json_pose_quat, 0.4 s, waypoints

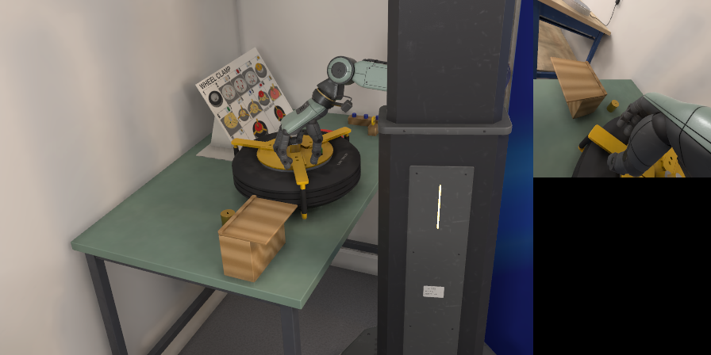R 95 343 917, 0 1 -100, -27 96 1, 49, tips 19 21 149, 30 93 151, 8 85 148, -13 48 79. Base. Camera -1329 93 1647, 86 21 -47, 19 -98 -8
{"arm": {"position": [0.095, 0.343, 0.917], "rotation": [0.000, 0.137, -0.991, -0.006], "gripper": 0.049, "thumb": [0.019, 0.021, 0.149], "index": [0.030, 0.093, 0.151], "middle": [0.008, 0.085, 0.148], "ring": [-0.013, 0.048, 0.079]}, "base": [0.000, 0.000, 0.000]}

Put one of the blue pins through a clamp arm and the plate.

{"arm": {"position": [0.095, 0.342, 0.917], "rotation": [0.001, 0.137, -0.991, -0.002], "gripper": 0.081, "thumb": [0.019, -0.013, 0.148], "index": [0.020, 0.125, 0.148], "middle": [0.007, 0.052, 0.090]}, "base": [0.000, 0.000, -0.001]}
